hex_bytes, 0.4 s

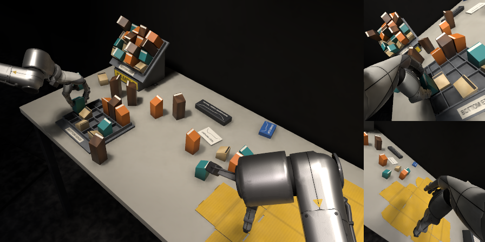R 190 566 390, 0 100 0, 60 0 80, 104, tips 9 -10 133, 25 112 135, 6 113 135, -11 113 131. L -370 749 969, -1 100 -1, -69 -1 -73, 32, tips 15 -26 134, 26 -74 135, 7 -74 135, -11 -47 60. Base. Camera 830, 3 65 76, 100 -5 0

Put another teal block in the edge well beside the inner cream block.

80080080080080080000080080080080080080080080080080080080080A8008CB800800800D69800800800800800800800800800800800800800800800
